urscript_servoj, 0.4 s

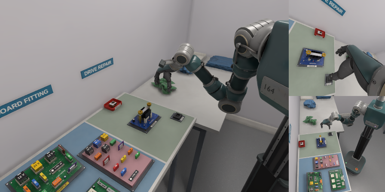R joints -17 15 45 141 2 -107 35, 252 -453 241, -1 0 -100, 34 -94 0, 80, tips 15 -1 125, 24 94 126, 6 94 125, -10 40 66, -21 39 59. Torso joints 890. Base. Camera 542 304 681, -21 -82 -53, -97 24 1
servoj([-0.2934, 0.2634, 0.7911, 2.4567, 0.0408, -1.8643, 0.6155])
rq_move(43)
set_thumb([0.015, -0.001, 0.125])
set_index([0.024, 0.094, 0.126])
set_middle([0.006, 0.094, 0.125])
set_ring([-0.010, 0.040, 0.066])
set_little([-0.021, 0.039, 0.059])
set_torso([0.890])
set_base([0.000, 0.000, 0.0000])

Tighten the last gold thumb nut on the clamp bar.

halt
